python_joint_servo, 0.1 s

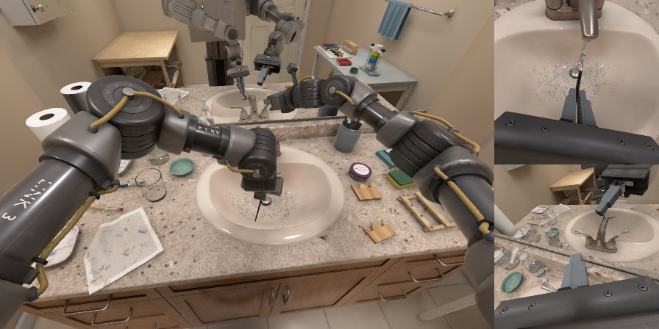R joints 78 24 -66 62 -37 -13 -104, 833 -136 1088, 75 47 -47, 53 -85 0, 0. L joints 97 -11 -116 87 -58 -23 -10, 562 -96 925, 50 -16 -85, -31 -95 0, 5. Torso joints 763. Base. Head -5 44. Camera 132 -7 1462, 71 -6 -70, -8 -100 0
right.servo_j([1.354, 0.422, -1.153, 1.090, -0.644, -0.235, -1.818])
right.gripper.move(0.000)
left.servo_j([1.691, -0.199, -2.023, 1.519, -1.012, -0.409, -0.175])
left.gripper.move(0.005)
torso.move(0.763)
base.move(0.000, 0.000, 0.000)
head.move(-0.079, 0.776)

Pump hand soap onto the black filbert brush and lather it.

right.servo_j([1.353, 0.424, -1.152, 1.094, -0.644, -0.237, -1.817])
left.servo_j([1.683, -0.201, -2.028, 1.484, -0.995, -0.399, -0.204])
left.gripper.move(0.000)
